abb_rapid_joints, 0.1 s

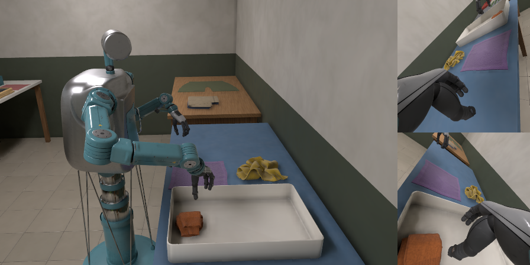R joints 64 78 -74 96 111 -50 -51, 448 -376 140, 0 0 -100, 56 83 0, 65, tips 15 6 125, 21 86 125, 4 86 125. L joints -11 28 21 131 58 -83 -30, 344 301 108, 5 -4 -100, -78 62 -7, 36, tips 15 -21 124, 21 -72 125, 4 -72 125. Torso joints 344. Base. Camera 426 -1418 791, 1 93 -37, 100 -2 -2
T_ROB_R: MoveAbsJ [64.5,77.7,-73.6,96.1,110.8,-49.7,-51.1], vmax, fine, tool0;
T_ROB_R: g_MoveTo 65.3;
T_ROB_R: Set_thumb [14.8,6.0,124.7];
T_ROB_R: Set_index [21.2,86.4,125.5];
T_ROB_R: Set_middle [3.8,86.2,125.2];
T_ROB_L: MoveAbsJ [-11.3,28.0,20.7,131.1,57.9,-82.8,-29.5], vmax, fine, tool0;
T_ROB_L: g_MoveTo 35.7;
T_ROB_L: Set_thumb [14.9,-21.2,124.4];
T_ROB_L: Set_index [21.3,-71.7,125.4];
T_ROB_L: Set_middle [4.4,-72.1,125.4];
Set_torso [343.9];
Set_base [0.0,0.0,0.0];

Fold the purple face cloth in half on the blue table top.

T_ROB_R: MoveAbsJ [69.1,75.0,-78.7,100.7,99.9,-44.3,-32.5], vmax, fine, tool0;
T_ROB_R: g_MoveTo 44.8;
T_ROB_R: Set_thumb [14.8,16.3,124.7];
T_ROB_R: Set_index [21.2,74.3,125.5];
T_ROB_R: Set_middle [3.8,73.9,125.2];
T_ROB_L: MoveAbsJ [-5.3,25.4,12.6,129.6,47.8,-82.5,-22.1], vmax, fine, tool0;
T_ROB_L: Set_thumb [14.9,-21.3,124.4];
T_ROB_L: Set_middle [4.1,-72.1,125.6];
Set_base [0.0,-0.1,0.0];
